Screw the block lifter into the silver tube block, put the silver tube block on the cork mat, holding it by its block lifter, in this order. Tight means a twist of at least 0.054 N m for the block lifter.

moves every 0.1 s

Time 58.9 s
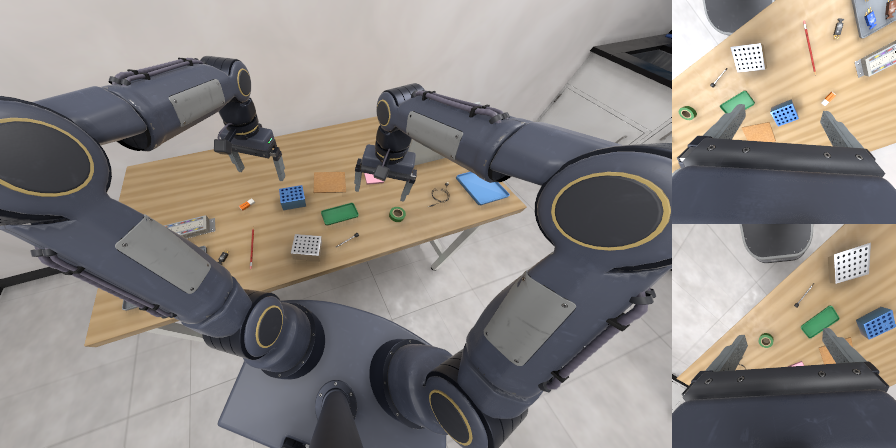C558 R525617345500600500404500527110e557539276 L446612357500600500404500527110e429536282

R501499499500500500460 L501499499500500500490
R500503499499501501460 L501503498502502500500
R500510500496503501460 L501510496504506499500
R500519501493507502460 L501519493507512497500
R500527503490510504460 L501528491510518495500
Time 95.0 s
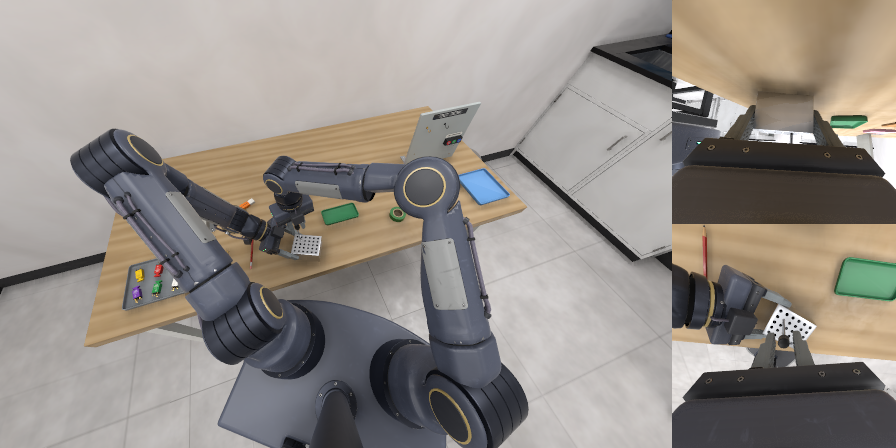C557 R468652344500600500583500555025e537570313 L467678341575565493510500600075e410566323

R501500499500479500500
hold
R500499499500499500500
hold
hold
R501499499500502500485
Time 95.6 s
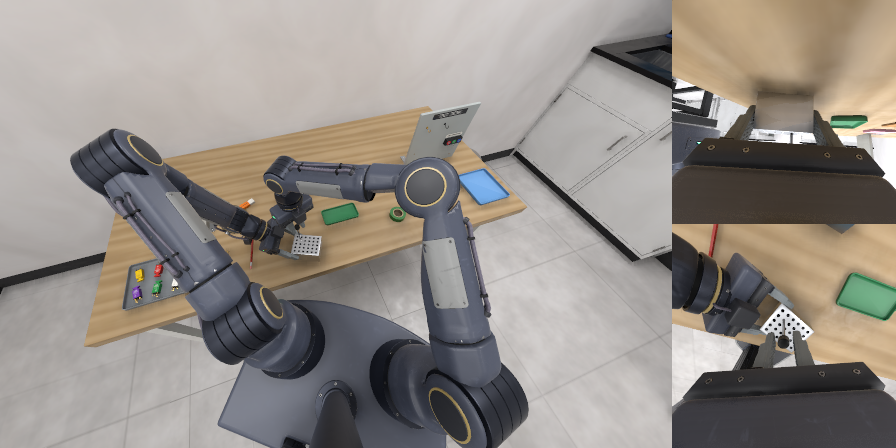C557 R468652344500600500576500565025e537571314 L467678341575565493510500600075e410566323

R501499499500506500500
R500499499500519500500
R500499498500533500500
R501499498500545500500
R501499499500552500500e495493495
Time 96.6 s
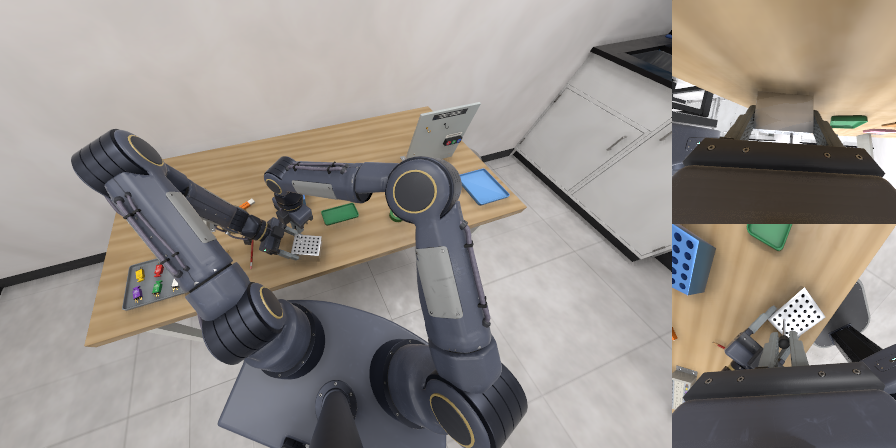C557 R468652344500600500569500427015e532564308 L467678341575565493510500600075e410566323

R500499499500554500500
R500499499500554500500
R500499499500555500500
R500499499500554500500
R500499499500554500500
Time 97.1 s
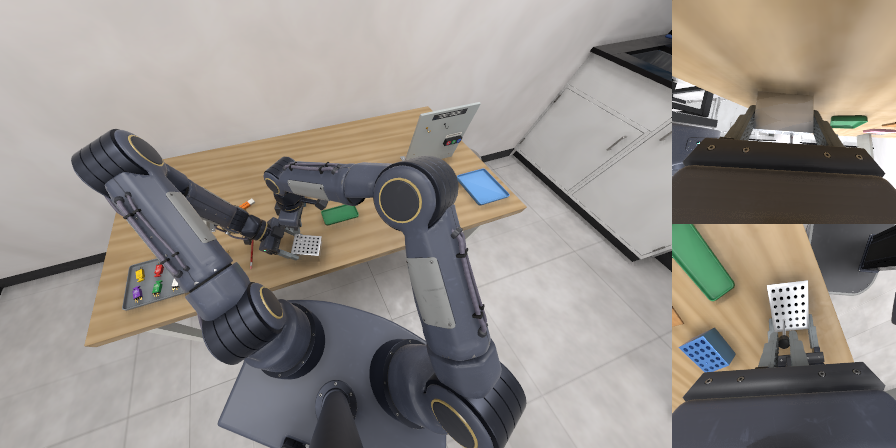C558 R466655339500600500479500402015e525563299 L464681336575565493509500600075e408568317

R500499499500555500500
R500499499500555500500
R500499500500555500500
R500499500500554500500
R501499500500554500500
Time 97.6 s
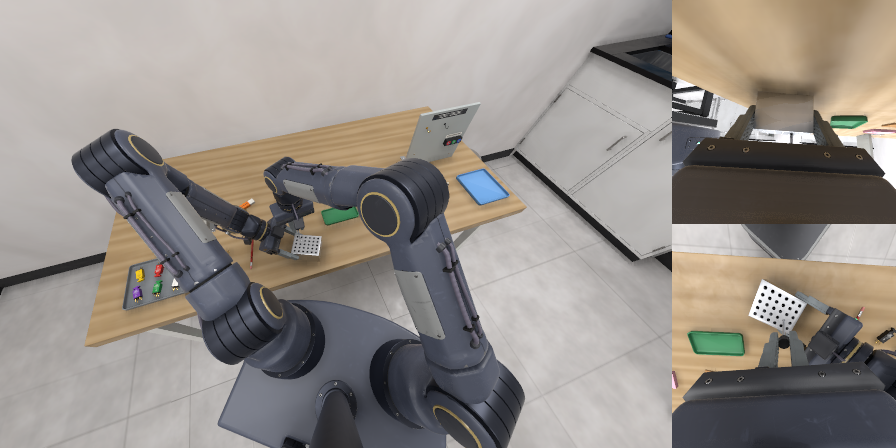C558 R466655339500600499407499463015e518560293 L464681336575565493509500600075e408568318

R501499500500554500500
R501499500500555500500
R501499500501554499500
R501499500501554499500
R501499500500554500500
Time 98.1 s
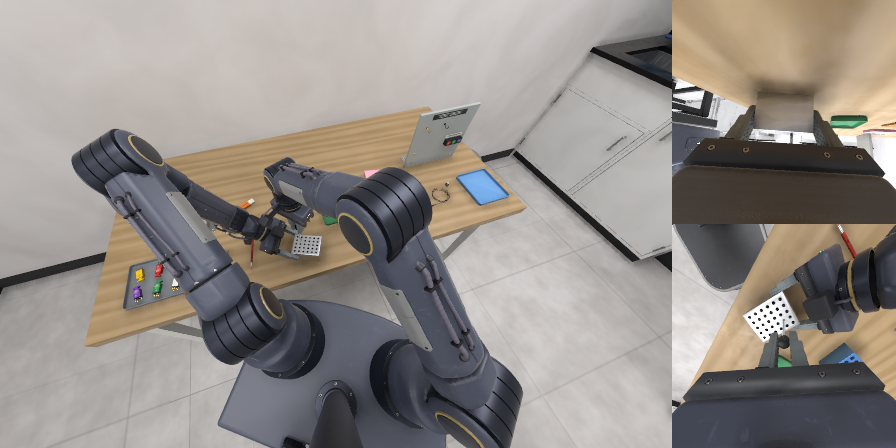C558 R466655339500600500419500558015e511559287 L465681336575565493509500600075e408568318

R501499500500554500500
R501499500500551500500
R501498499501539500500
R501498499501526499500
R501498499500519499500
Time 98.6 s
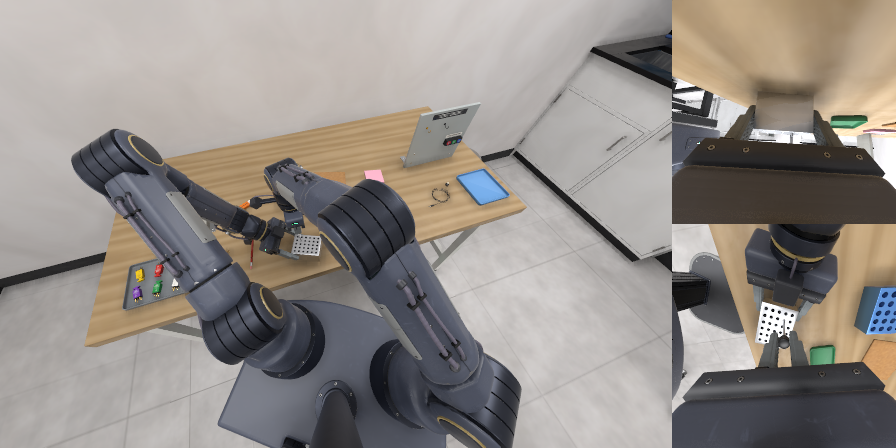C557 R468652344500600500477500597015e507557287 L467678341575565493510500600075e410566323

R501498499500518500500
R501498499500518500500
R501498499500520500500
R501498499500532500500
R501498499500544500500
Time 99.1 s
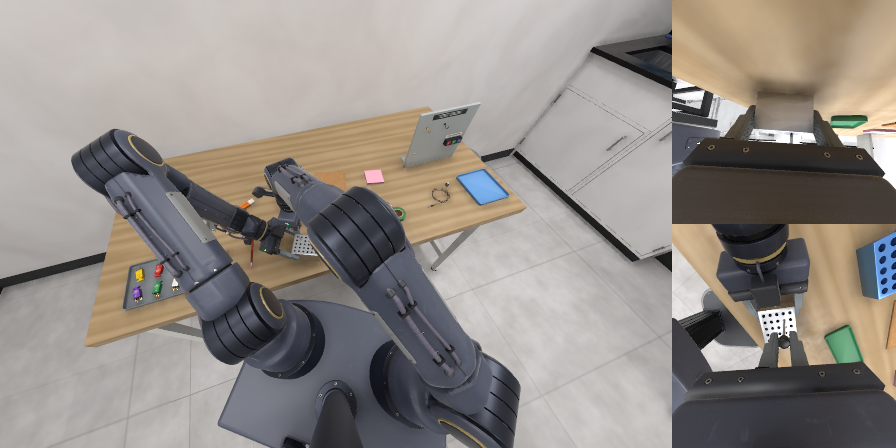C557 R468652344499600499523501597015e505558284 L467678341575565493510500600075e410566323

R501498499500545500500
R501498499501536499500
R501498499501520499500
R501498499500507500500
hold
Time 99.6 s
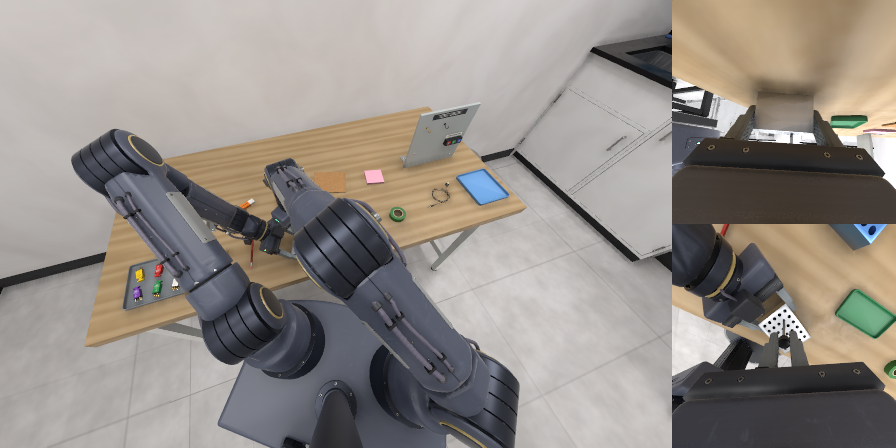C557 R468652344500600500561500579015e501559281 L467678341575565493510500600075e410566323

R501498499500500500500
R501498499500500500510
R501498499500499500509
R501498499500496500500
R501500498500483500500
R501500498500467500500
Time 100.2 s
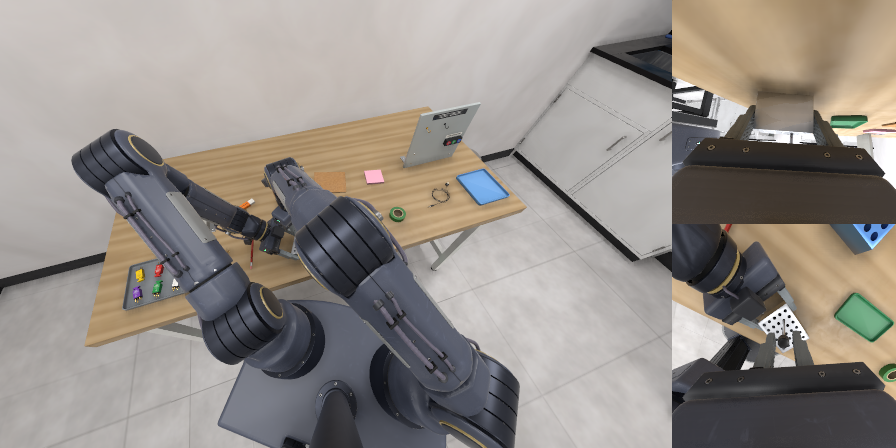C558 R466654339500600500552500585024e500561277 L465681336575565493509500600075e408568318

R501500499501455500500
R501499499501449500500
R501500498500446500500
R500499499500446500500
R500499499500446500500
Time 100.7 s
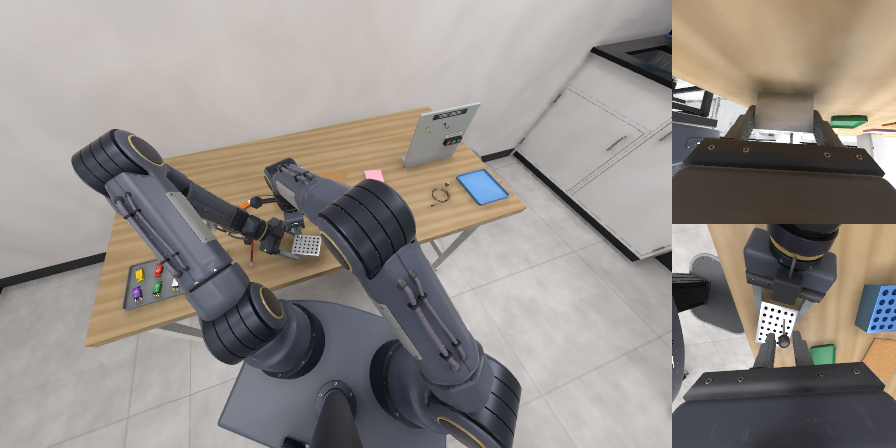C558 R466655339500600500465500594024e507559283 L465681336575565493509500600075e408568318

R501499499500445500500
R501499499500447500500
R501499499500445500500
R500499499500446500500
R501499499500446500500
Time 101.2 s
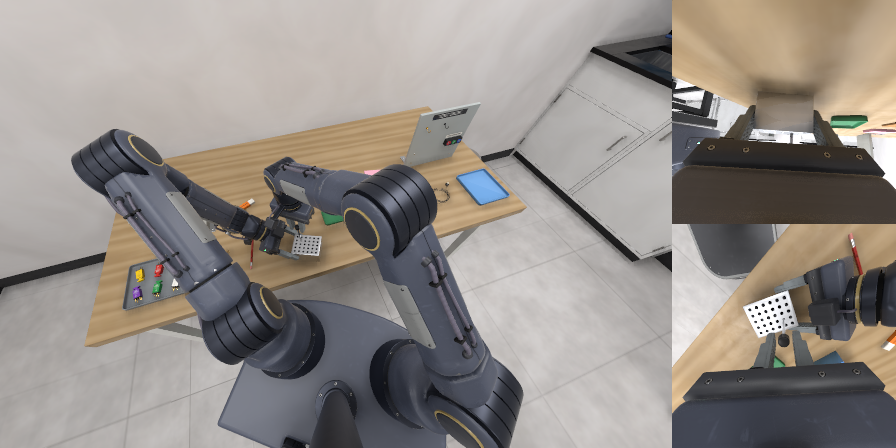C557 R468652344500600500403500524024e515557293 L467678341575565493510500600075e410566323

R501499498500445500500
R501500498500446500500
R500500499500446500500
R501500499500445500500
R501499499500446500500
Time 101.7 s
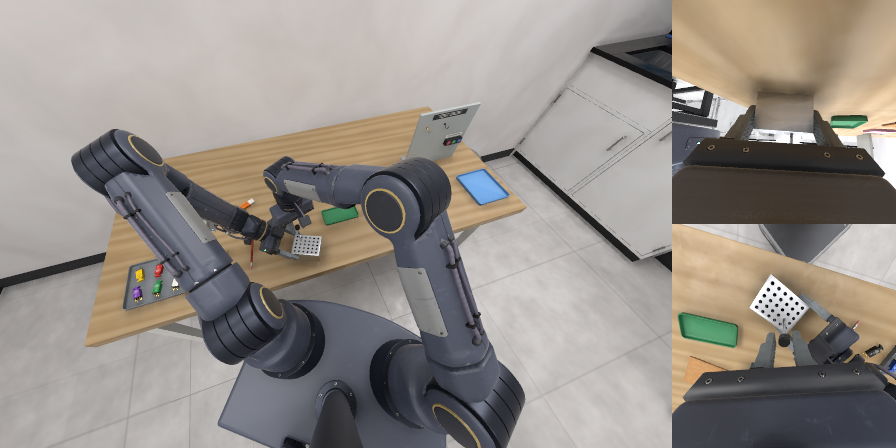C557 R468652344500600500427500432024e522558299 L467678341575565493510500600075e410566323

R501499498500445500500
R500499499500445500500
R501500499500446500500
R501499499500445500500
R501499498500446500500
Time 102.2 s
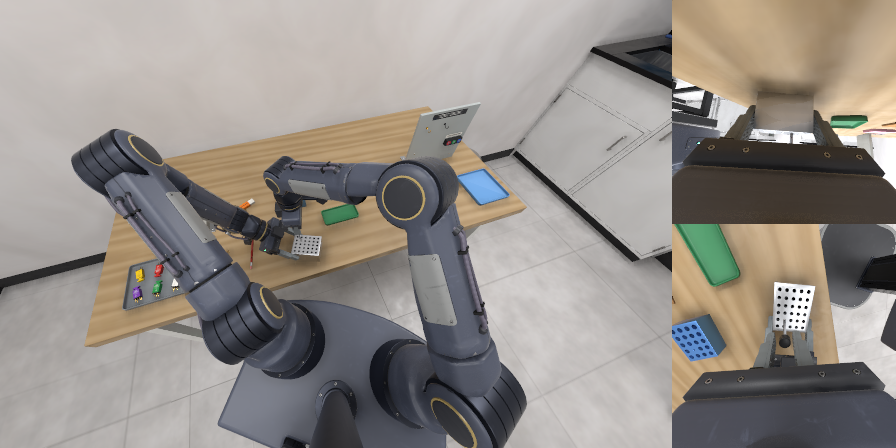C557 R468652344500600500517500402024e528562305 L467678341575565493510500600075e410566323

R500499498500446500500
R501500499500446501500
R501500499500445501500
R501499499501446500500
R500499499501445500500
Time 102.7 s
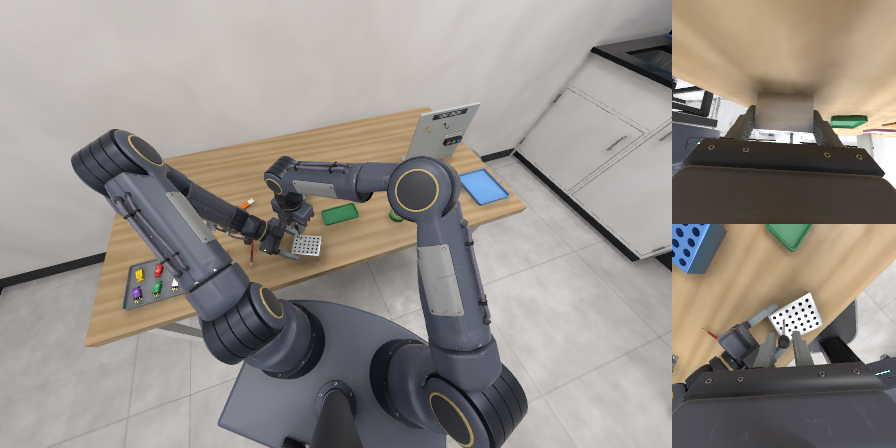C557 R468652344500600500592500460024e533566310 L467678341575565493510500600075e410566323

R500499498500445500500
R501500499500447500500
R500499499500446500500
R501499499500455500500
R500499498500464501500
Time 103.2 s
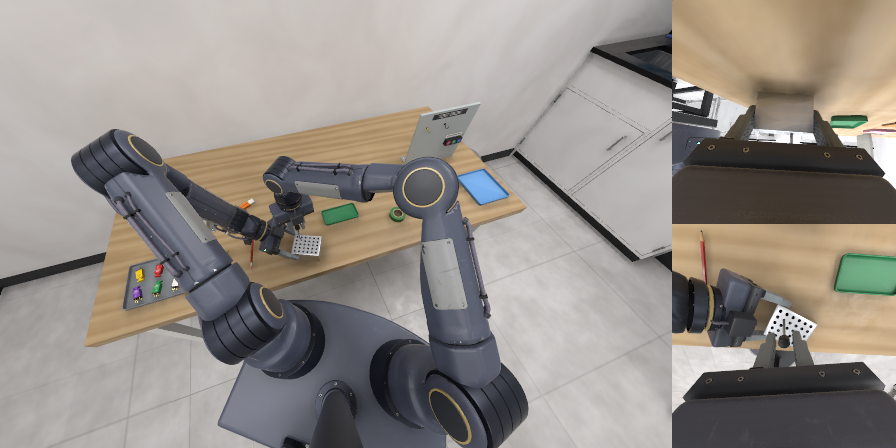C557 R468652344500600500586500551024e537571313 L467678341575565493510500600075e410566323

R501500498500480501500
R501500499
hold
hold
R501499498500502500486
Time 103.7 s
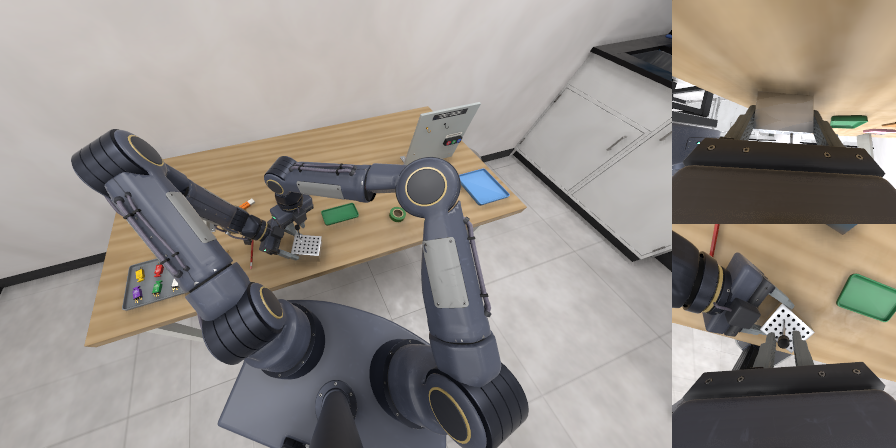C557 R468652344499600500575501566024e538571314 L467678341575565493510500600075e410566323

R501499499500506500500
R501499499500519500500
R500499499500533500500
R500499499500544500500
R501499499500550500500e494493494
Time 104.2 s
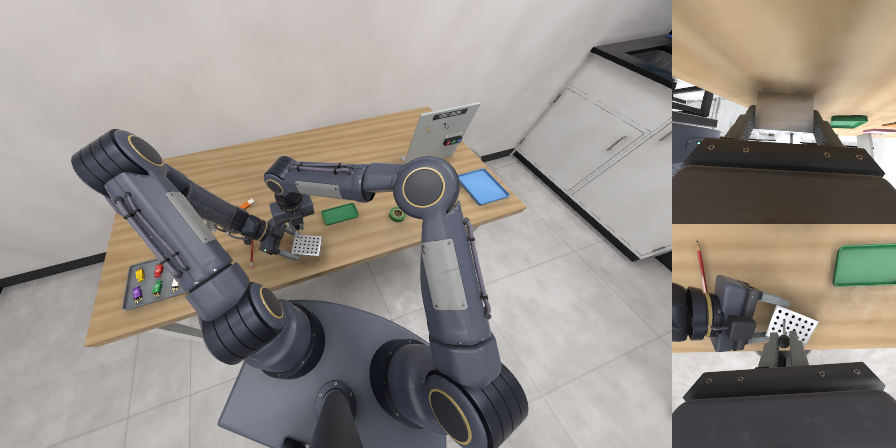C557 R468652344500600499596501528015e536569312 L467678341575565493510500600075e410566323

R501499499500554500500
R501499499500555499494
R501499499500555499500
R501499499500555499500
R501499499501554500500
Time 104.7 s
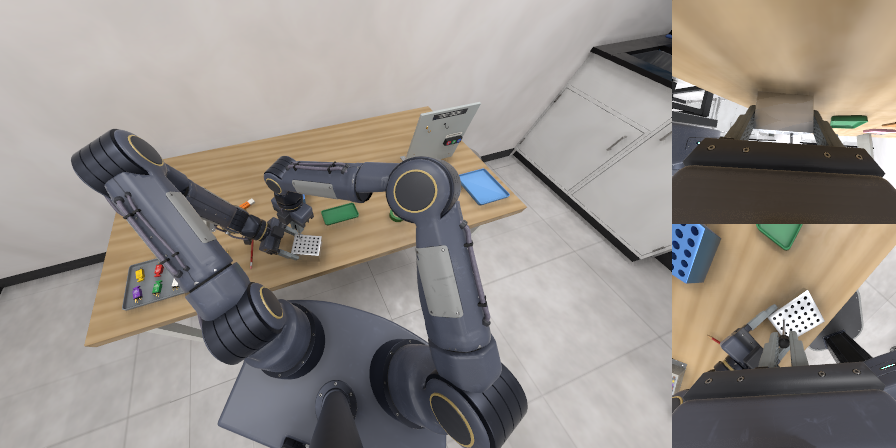C558 R466655339500600499577500436015e530567304 L465681336575565493509500600075e408568317

R501499499501554500500
R500499499500554500500
R500499499500554500500
R500499499500553500500
R500499499500555500500
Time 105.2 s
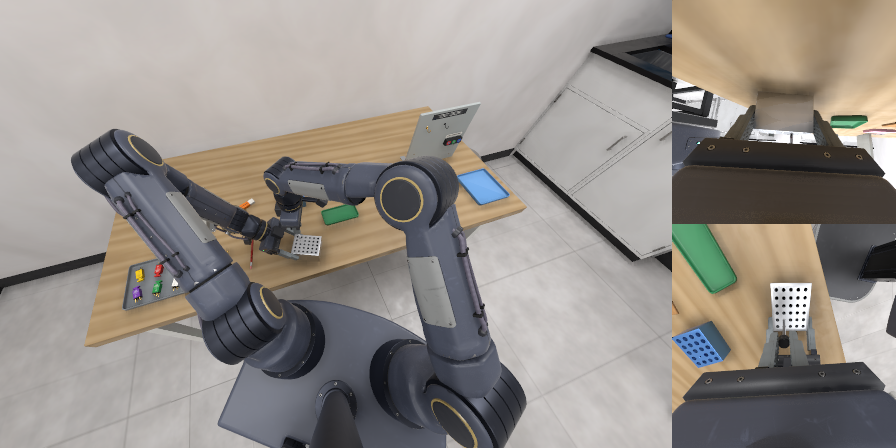C558 R466655339500600500489500401015e525563298 L464681336575565493509500600075e408568317

R501499499500554500500
R501499499500551500500
R501499499500540500500
R500499499500527499500
R501499500500520499500
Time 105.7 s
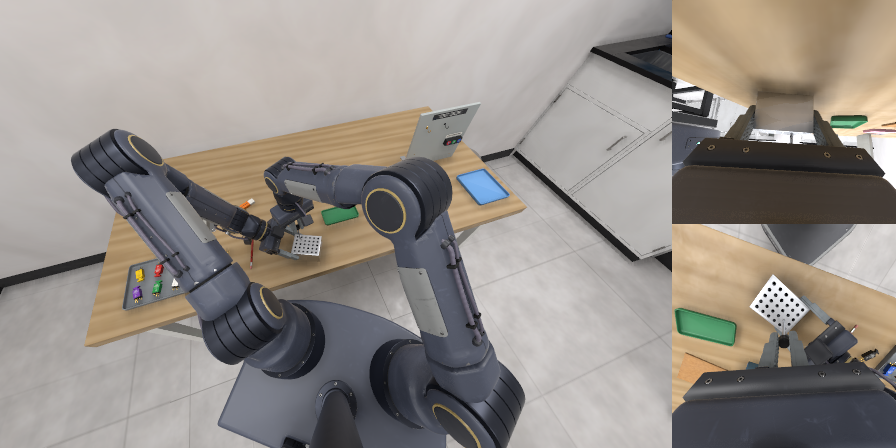C558 R466655339500600500422500437015e520560294 L465681336575565493509500600075e408568317

R501499500500518500500
R501499499501517500500
R501499499501520500500
R501499500501532500500
R501499499500546500500
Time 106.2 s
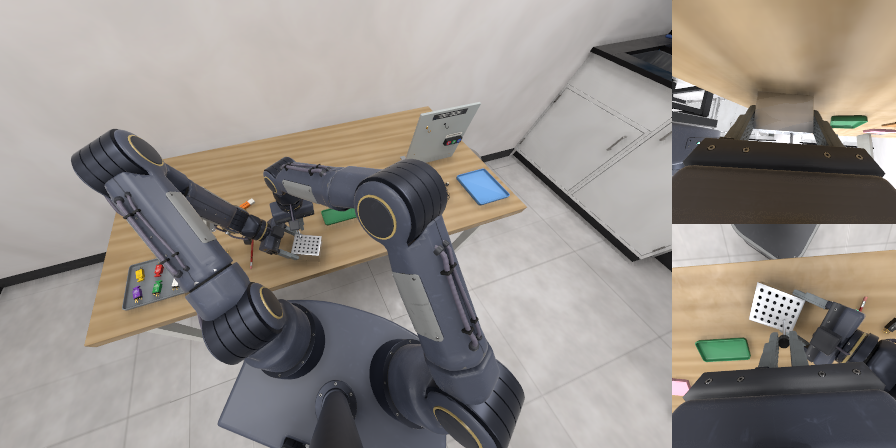C558 R466655339500600500404500473015e517559291 L465681336575565493509500600075e408568317

R501499499500553500500
R501499499500553500500
R501499499501554500500
R501500500501555500500
R501500500500554500500
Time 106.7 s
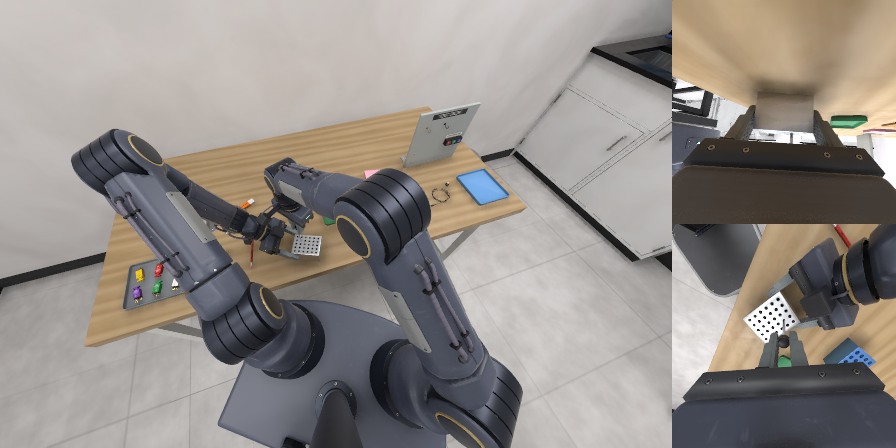C558 R466655339500600500424500565015e510559285 L465681336575565493509500600075e408568317

R501500499500554500500
R501500499500555499500
R501500499500555499500
R501500499501554499500
R501500499501552500500
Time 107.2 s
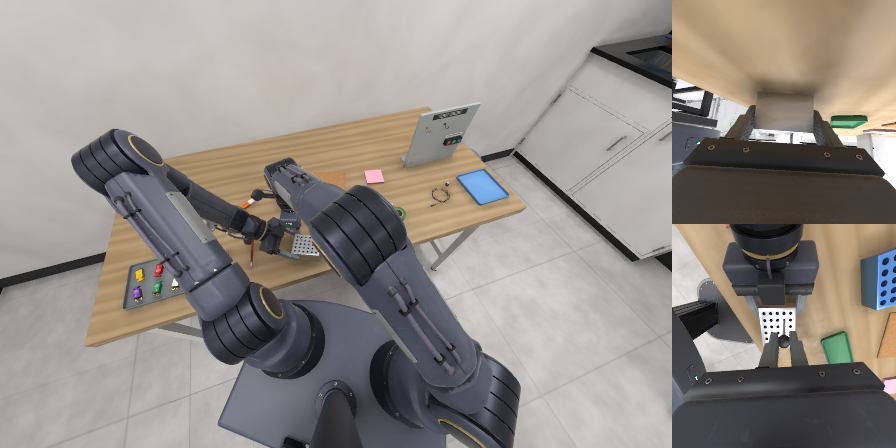C558 R466655339500600500511500599015e503560280 L465681336575565493509500600075e408568318

R501500499501546500500
R501500499500536500500
R501499499500521500500
hold
hold
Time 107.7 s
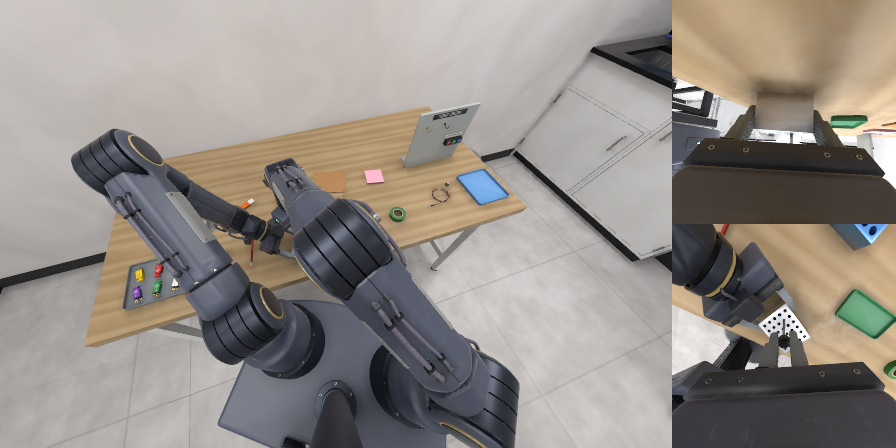C558 R466655339500600500560500580015e499562277 L465681336575565493509500600075e408568317

hold
R501499499500500500510
R501499499500496500500
R501499499500483500500
R501500499500467500500
R501499499500455500500
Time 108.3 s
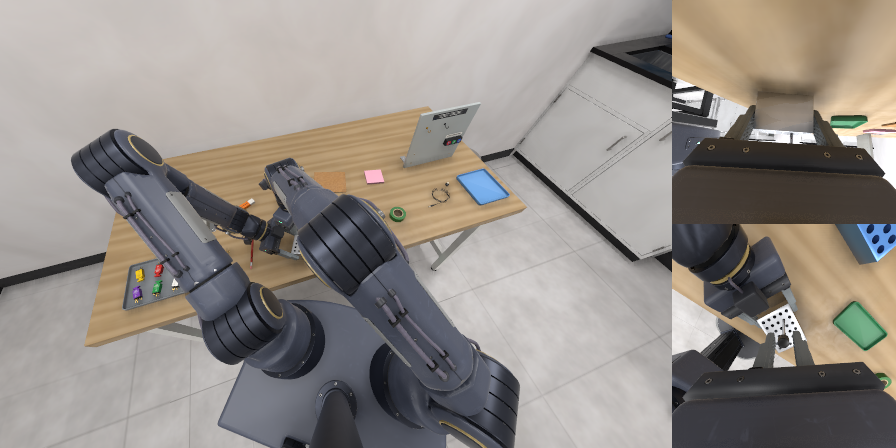C558 R466655339500600500540500592025e501561278 L465681336575565493509500600075e408568317

R500499499501449500500
R500499499500447500500
R501500498500446500500
R501499499500445500500
R501499498500446500500
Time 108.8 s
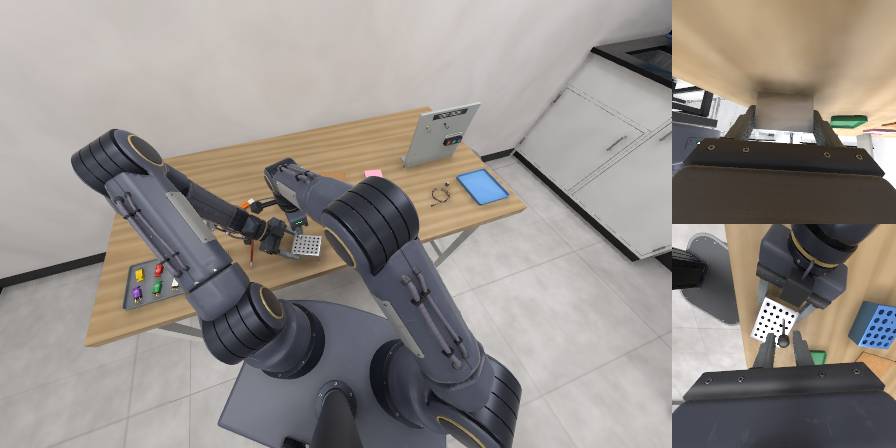C557 R468652344500600500449500586025e509557288 L467678341575565493510500600075e410566323

R500499499500445500500
R500499499500445500500
R501499499500446500500
R501499499500445500500
R501500498500445500500
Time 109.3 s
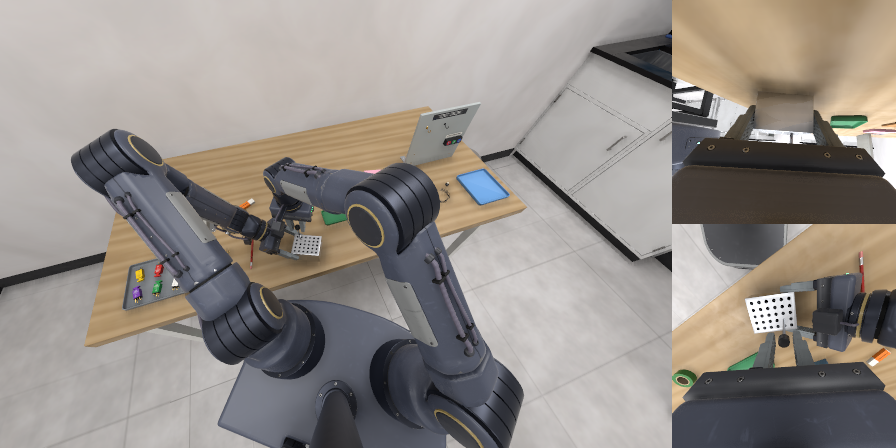C557 R468652344500600500400500504025e517557294 L467678341575565493510500600075e410566323

R500500498500446500500
R501499499500445500500
R501499499500446500500
R501499499500446500500
R501500498500446500500
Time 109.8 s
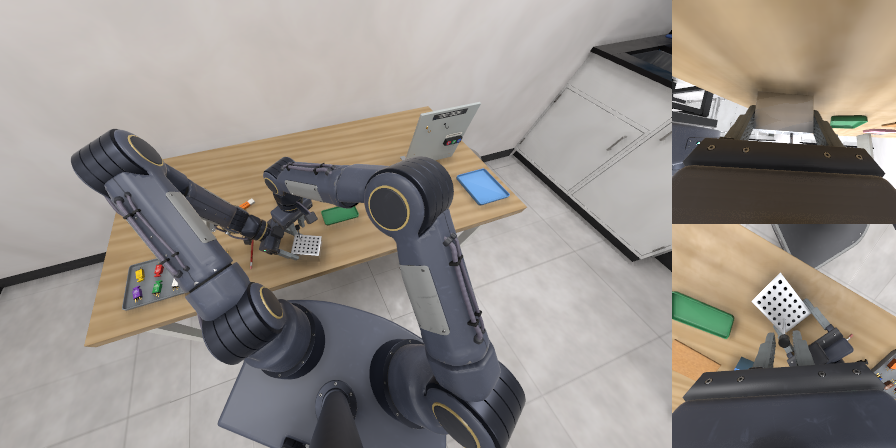C557 R468652344500600500442500419025e523559300 L467678341575565493510500600075e410566323

R501500499500445500500
R501500499500445500500
R500499499500445500500
R500499499500447500500
R501499499500445500500
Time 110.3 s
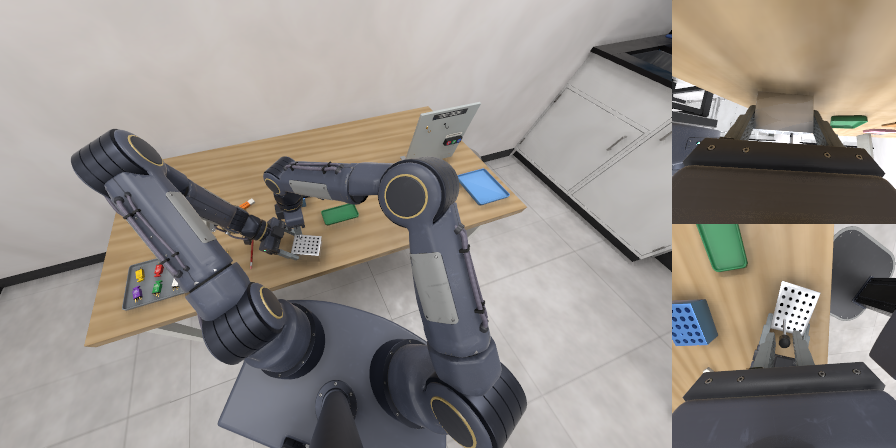C557 R468652344500600500535500407025e529562306 L467678341575565493510500600075e410566323

R501499498500445500500
R500499498500446500500
R501500499501446500500
R501500499501446500500
R501500498500446500500
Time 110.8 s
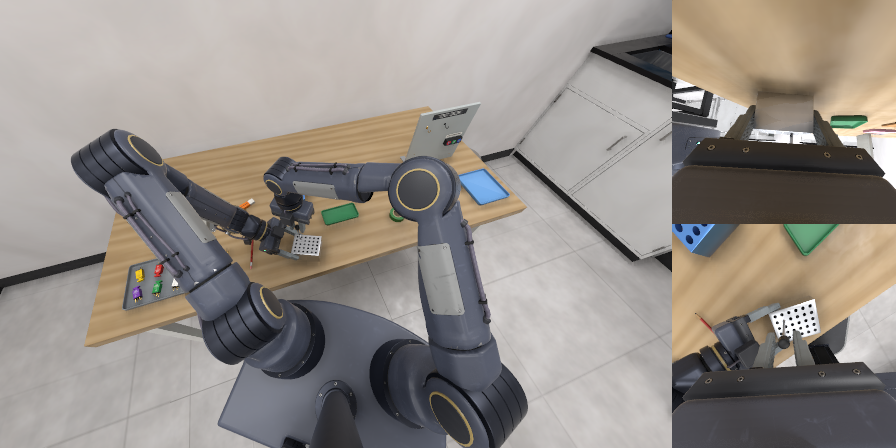C557 R468652344500600500598500478025e534567310 L467678341575565493510500600075e410566323

R501499499500445500500
R500499499500447500500
R500499499500454500500
R500499499500465500500
R501499499500479500500
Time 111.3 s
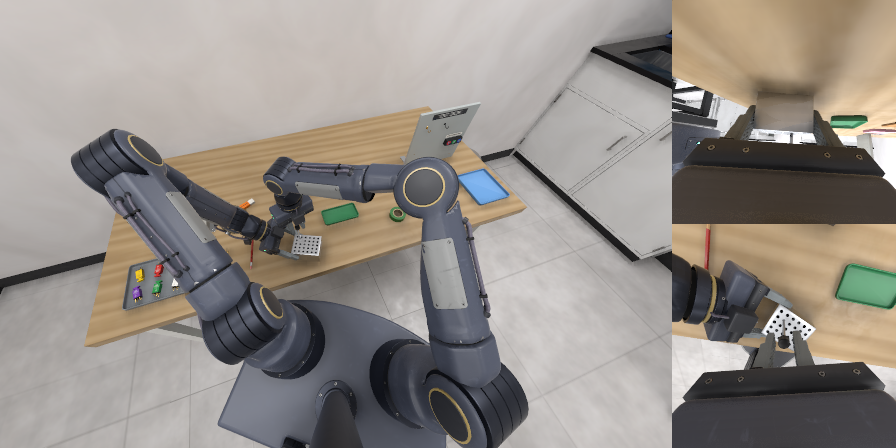C557 R468652344500600500580500560025e537571314 L467678341575565493510500600075e410566323

hold
hold
hold
R501499499500502500485
R501499499500506500500
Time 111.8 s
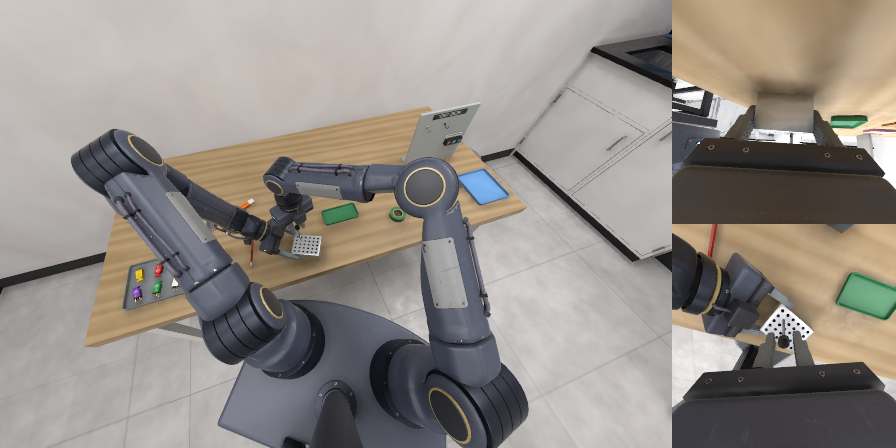C557 R468652344500600500577500564025e537571314 L467678341575565493510500600075e410566323

R501499499500519500500e499500500
R501499499500533500500
R501500499500545500500
R501500499500552500500
R501500499501554500494
